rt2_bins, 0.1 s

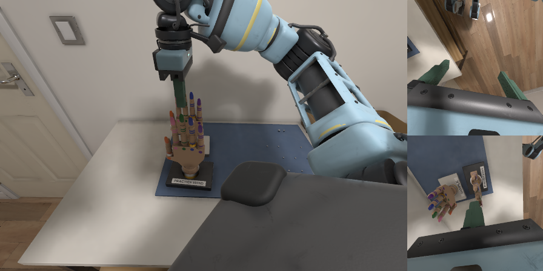R 440 -320 292, 0 0 -100, -52 85 0, 0. L 322 174 367, 0 0 -100, 0 100 0, 110. Base. Head -52 40. Camera 177 -67 488, 47 -61 -64, -79 -61 0

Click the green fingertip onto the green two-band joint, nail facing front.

0 128 128 121 128 128 128 255 128 128 128 128 128 128 0 128 128 128 128 128
